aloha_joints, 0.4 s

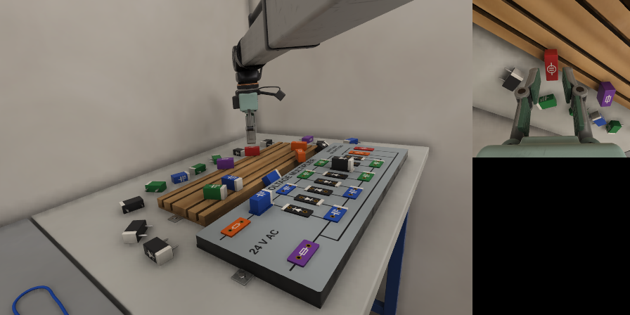R joints 42 86 245 245 0 -86 103, 752 -637 74, 0 0 -100, -57 82 0, 31. Torso joints 702. Base. Camera 279 -12 256, 63 -72 -30, -77 -63 -9
[0.737, 1.503, 0.245, 0.245, 0.001, -1.502, 1.803, 0.32, 0.702, 0.000, 0.000, 0.000]

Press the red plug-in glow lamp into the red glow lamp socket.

[0.737, 1.466, 0.246, 0.246, 0.001, -1.466, 1.794, 0.32, 0.702, 0.000, 0.000, 0.000]
